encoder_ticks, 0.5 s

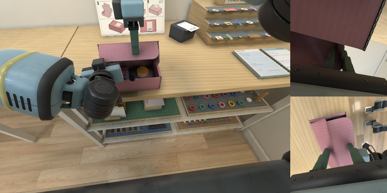R joints 147 7 -93 66 -70 98 -31, 573 -13 972, 0 0 -100, -100 -2 0, 53. L joints 142 23 -118 124 -163 97 122, 593 100 907, 98 11 -19, -12 99 -6, 18. Torso joints 269. Base. Camera 228 -8 1161, 59 -7 -80, -11 -99 0
3721,2127,988,2799,1254,3165,1697,53,3662,2304,705,3457,195,3155,3437,18,269,0,0,2048

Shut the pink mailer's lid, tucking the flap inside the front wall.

3713,2145,982,2854,1245,3140,1727,52,3735,2332,695,3602,254,3227,3490,33,268,0,0,2048
